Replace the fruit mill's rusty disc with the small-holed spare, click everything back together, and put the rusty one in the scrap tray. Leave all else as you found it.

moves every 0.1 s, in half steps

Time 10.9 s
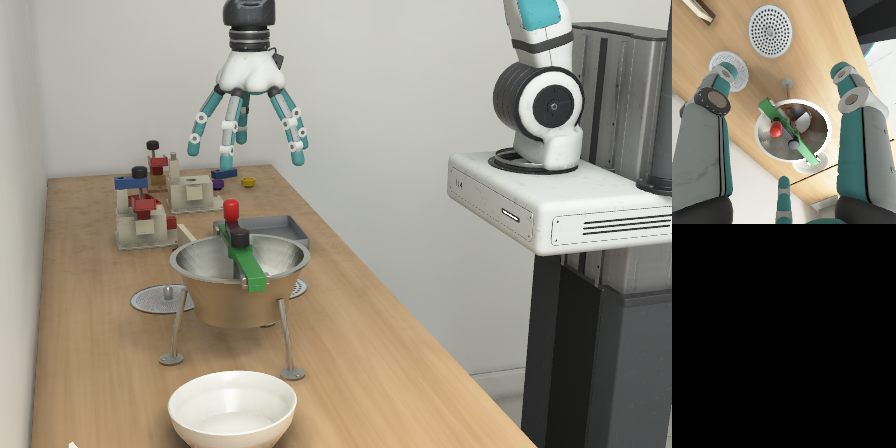C518 R469577572501600500528500404158t500410647i585472647m553573647r447573647l415472647e561475590

R502498501
Ri502499499l498499499
Ri510497495l490497495
Ri519494489l481494489
Ri518494489l482494489
Ri516495489l484495489
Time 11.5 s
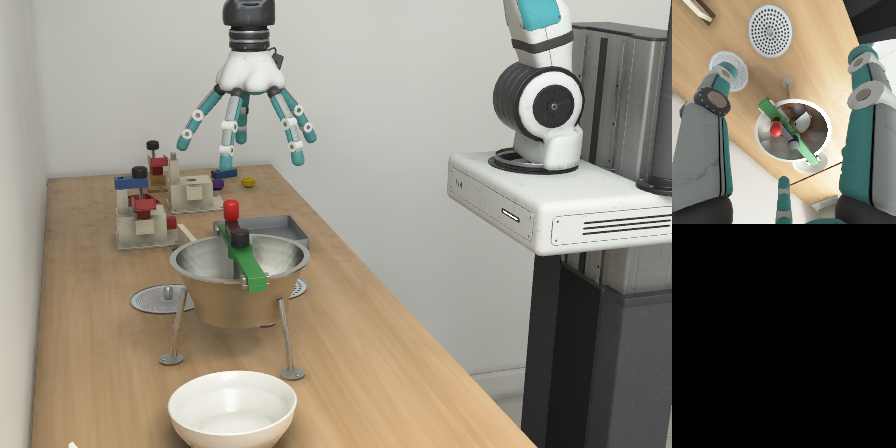C518 R469577572501600500528500404158t500410647i603466637m553573647r447573647l397466637e561475590

Ri512496491l488496491
hold
hold
R502498501500502500500
R502498494500514500500t500504500m498497500r502497500
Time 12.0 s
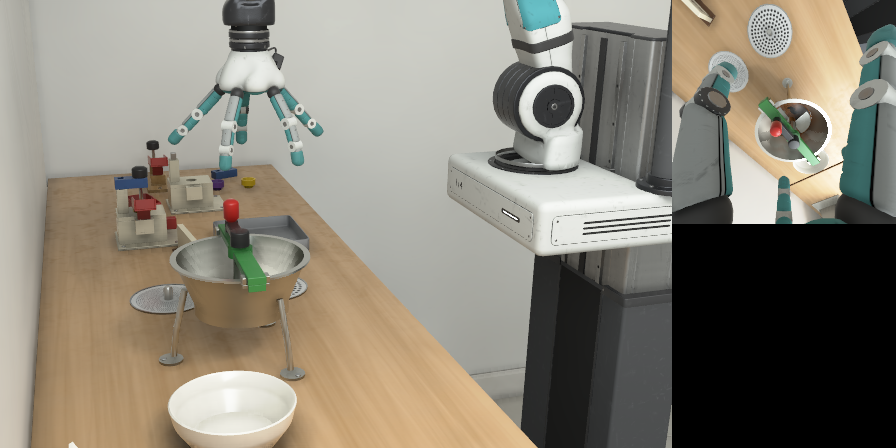C518 R469577572501600500527500404158t500410647i613463629m553573647r447573647l387463629e561475590

R500500486500526500500t500507500m496494500r504494500
R499500480500532500500t500510500m494492500r506492500
R500502478499534502500t500510500m494492500r506492500
R500502478499536502500t500509500m494492500r506492500
R501502477500536500500t500507500m494491500r506491500
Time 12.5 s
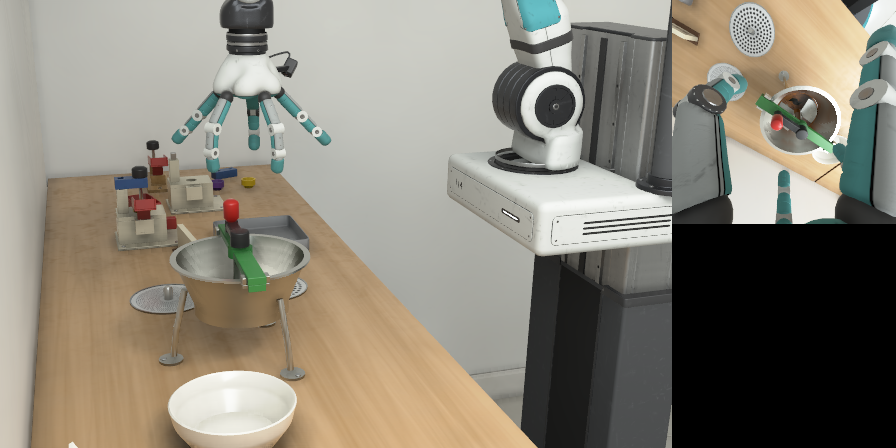C518 R469578567500600500500500400137t500424647i613463629m545562647r455562647l387463629e560476589

R498502477500536500500t500505500m494491500r506491500
R498502477500536500500t500505500m494491500r506491500
R500502478499536502500t500506500m493491500r507491500
R500502478497536501500t500507500m493491500r507491500
R500504478498536499500t500508500m493491500r507491500
